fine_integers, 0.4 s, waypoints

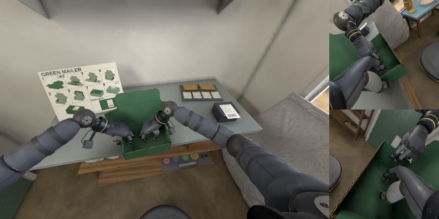R 485 6 857, 1 1 -100, -5 100 1, 30, tips 15 28 123, 24 73 125, 6 73 125, -10 41 65, -22 39 59. L 461 133 893, 0 0 -100, -8 100 0, 18, tips 17 -29 124, 23 -62 125, 6 -62 123, -10 -43 56, -22 -42 51. Base. Camera 128 -13 1428, 70 -11 -70, -16 -99 0
48493,617,85685,-761,31338,87,3012,1531,2756,12330,2374,7258,12477,643,7279,12491,-950,4071,6465,-2168,3895,5881,46074,13262,89276,1324,-31374,-74,1825,1720,-2893,12438,2324,-6239,12452,634,-6198,12308,-982,-4290,5576,-2173,-4206,5090,0,0,0

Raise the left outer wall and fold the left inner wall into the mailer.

48577,290,84661,-741,31397,-37,3846,1474,2088,12399,2370,7272,12579,631,7390,12559,-951,4072,6469,-2143,3896,5845,46220,13489,89192,1334,-31351,-100,1622,1527,-3476,12441,2324,-6552,12554,634,-6611,12515,-982,-3990,6576,-2073,-3906,5990,-2,1,0
